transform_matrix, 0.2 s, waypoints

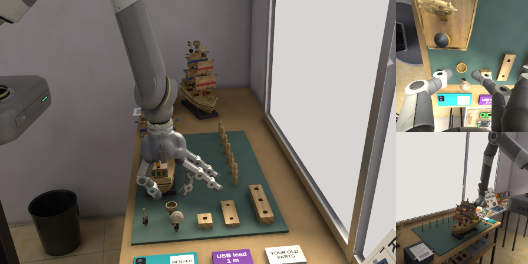R 481 15 93, 5 1 -100, 99 11 5, 43, tips 0 -34 176, 30 125 157, 0 32 178, -30 125 157. Base. Camera 598 -830 668, -4 90 -43, 100 3 -3
matrix: -0.111 0.992 0.053 0.481 0.994 0.111 0.005 0.015 -0.001 0.054 -0.999 0.093; gripper: 0.043; thumb: 0.000 -0.034 0.176; index: 0.030 0.125 0.157; middle: 0.000 0.032 0.178; ring: -0.030 0.125 0.157
base: 0.000 0.000 0.000

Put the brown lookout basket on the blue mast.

matrix: -0.111 0.992 0.053 0.482 0.994 0.111 0.005 0.015 -0.001 0.054 -0.999 0.079; thumb: 0.000 -0.035 0.177; index: 0.030 0.124 0.157; ring: -0.030 0.123 0.158
base: 0.001 0.000 0.000
